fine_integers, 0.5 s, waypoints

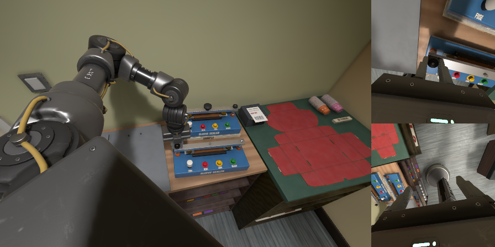R 370 -290 1365, 0 0 -100, -61 -79 0, 110. L 401 340 974, 0 0 -100, 76 -65 0, 26. Head 40 49. Camera 111 49 1592, 51 42 -75, 64 -77 0
37004,-29048,136481,29751,-10073,5,11000,40115,33960,97439,28564,13076,-78,2591,6907,8509

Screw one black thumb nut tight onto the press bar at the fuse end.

36985,-28992,136499,29744,-10086,7,11000,40140,34104,97526,30999,-4816,6,2282,6899,8511
